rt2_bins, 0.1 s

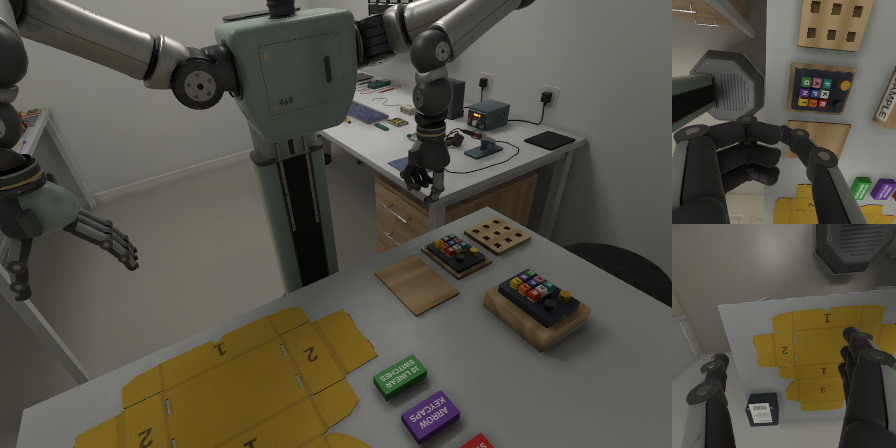R 419 -525 263, 0 0 -100, 0 100 0, 126, tips 0 -75 145, 23 74 147, 0 74 147, -23 74 147. L 409 153 141, 1 -1 -100, 100 2 1, 0, tips 0 0 145, 23 -11 108, 0 -11 108, -23 -11 108. Base. Camera 998 -339 603, -76 33 -56, 46 88 -10

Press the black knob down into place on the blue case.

0 128 128 128 128 128 128 0 128 128 128 128 128 128 128 128 128 128 128 128 127 128 134 128 128 128 255 128 128 128 128 128 128 128 128 128 128 128 128 128 128 128
